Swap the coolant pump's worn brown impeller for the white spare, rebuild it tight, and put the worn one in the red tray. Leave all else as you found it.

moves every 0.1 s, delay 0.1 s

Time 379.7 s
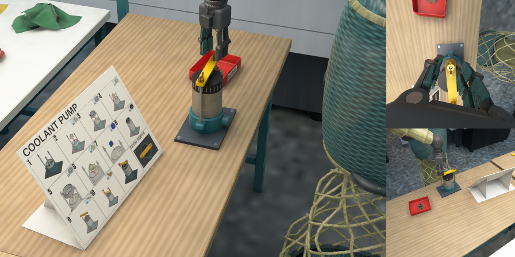C538 R517716637500600500578500437043e590600715

R502454490500499500540e517485496
R502455486500500500540e514484493
R502457484500500500540e512484490
R502461483500500500531e509486490
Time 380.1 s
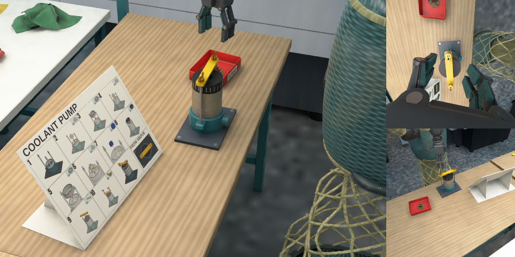C538 R518696633500600500578500438091e597593712

R503470486e506490491
R502481491500500499500
R500491496
hold
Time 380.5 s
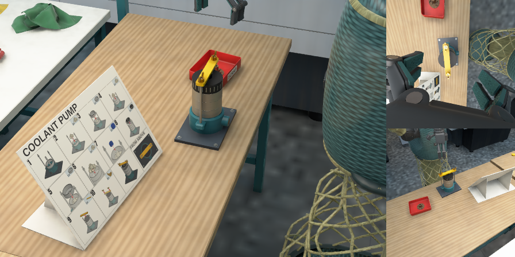C538 R519685628500600500578500438112e599589710

R500500500
hold
hold
R500500499
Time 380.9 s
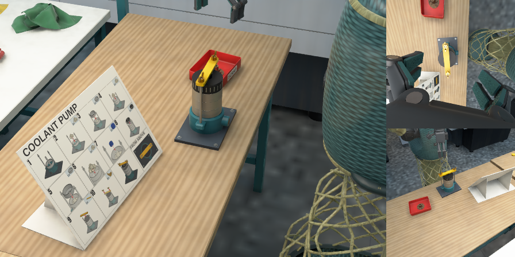C538 R519685628500600500578500438112e599589710

hold
hold
hold
hold
